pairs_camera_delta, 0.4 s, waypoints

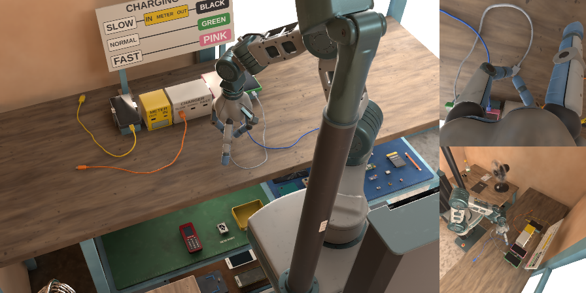R 34 -41 1495, 0 64 77, -99 -13 11, 7, tips 0 -13 157, 115 0 146, 0 13 156, -114 0 147. Base. Camera 1123, 0 -68 -74

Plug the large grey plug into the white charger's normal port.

position x=-4 y=-23 z=-7 rotation rx=+4.2 ry=-10.0 rz=-10.9 grip=-5 thumb thumb_x=+0 thumb_y=+3 thumb_z=+1 index index_x=+9 index_y=+0 index_z=-7 middle middle_x=+0 middle_y=-2 middle_z=+2 ring ring_x=-10 ring_y=+0 ring_z=-9 | base forward=+0 left=+0 turn_left=+0.0
